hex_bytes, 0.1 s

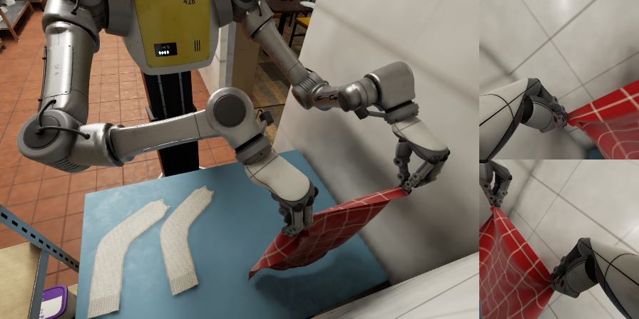R 142 390 199, 24 94 -24, 68 -34 -65, 0, tips 17 39 135, 25 53 135, 6 52 136, -11 51 132. L 428 389 304, 18 94 -29, -47 34 81, 0, tips 18 -47 135, 26 -55 136, 7 -50 135, -11 -52 132. Base. Camera 1642, 7 75 66, 100 -10 0

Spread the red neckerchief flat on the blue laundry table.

800800800800800800FFF800800800800800800800800800800800800800800800800800800FFF800800800800800800800800800800800800800800800
